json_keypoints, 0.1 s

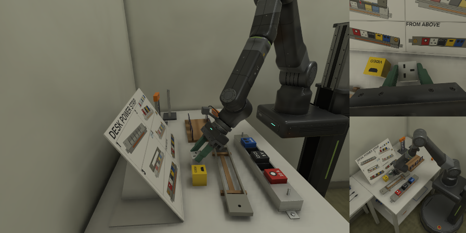R 575 272 50, 67 11 -73, 16 -99 0, 44. Base. Camera 651 807 418, -1 -93 -37, -100 3 -6
{"arm": {"points": [494.9, 259.6, 138.1, 570.5, 303.8, 50.1, 580.4, 240.8, 50.2]}, "base": [0.0, 0.0, 0.000]}

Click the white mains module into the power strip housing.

{"arm": {"points": [494.1, 259.1, 144.1, 570.9, 296.5, 56.2, 578.7, 247.3, 56.2]}, "base": [0.0, -0.1, 0.000]}
